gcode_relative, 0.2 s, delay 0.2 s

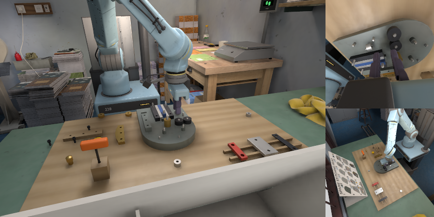R 491 205 82, 0 0 -100, 100 -6 0, 23. Camera 1021 46 349, -88 19 -44, 23 97 -4

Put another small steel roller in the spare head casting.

G91 G1 X49.4 Y-14.0 Z-5.4 A0.0 B0.2 C-4.3 S22.9
